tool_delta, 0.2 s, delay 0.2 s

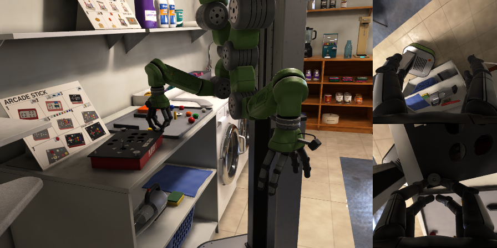R -134 407 1301, 0 100 0, -91 0 42, 19, tips 18 -18 146, 18 17 145, -18 9 142, -18 -9 142. L 248 401 759, 0 100 0, -81 0 -58, 126, tips 18 74 147, 18 -74 147, -18 -74 147, -18 74 147. Base. Camera 477, -1 29 96, 100 5 0

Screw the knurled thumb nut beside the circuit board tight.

R502500500500500499519t501492501i500510501m500516503r500484504 L500500500
